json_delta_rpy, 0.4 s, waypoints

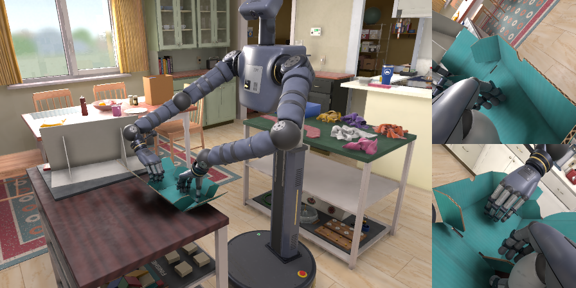R 569 -63 876, -4 9 -100, -35 93 9, 34, tips 15 23 124, 21 71 126, 4 71 125, -13 72 122, -27 74 109. L 467 83 837, 15 -1 -99, -6 100 -2, 78, tips 13 1 124, 21 -92 125, 4 -92 125, -12 -92 121, -27 -94 107. Base. Camera 901 1135 1468, -44 -83 -34, -88 47 -2

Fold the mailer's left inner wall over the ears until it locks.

{"right": {"position": {"x": 1.7, "y": 1.3, "z": -8.1}, "thumb": {"thumb_x": 0.1, "thumb_y": -0.3, "thumb_z": 0.1}, "middle": {"middle_x": 0.0, "middle_y": 0.4, "middle_z": 0.0}, "ring": {"ring_x": 0.0, "ring_y": -0.1, "ring_z": 0.0}, "little": {"little_x": 0.1, "little_y": 0.2, "little_z": 0.0}}, "left": {"position": {"x": -2.4, "y": 3.2, "z": -13.1}, "rotation": {"roll": -0.2, "pitch": 0.5, "yaw": -0.1}, "grip": 0.77, "thumb": {"thumb_x": 2.3, "thumb_y": -3.4, "thumb_z": -0.1}, "index": {"index_x": 0.3, "index_y": 0.9, "index_z": 0.4}, "middle": {"middle_x": 0.0, "middle_y": -0.2, "middle_z": 0.0}, "ring": {"ring_x": 0.0, "ring_y": -0.2, "ring_z": 0.0}, "little": {"little_x": 0.1, "little_y": -0.2, "little_z": 0.0}}}
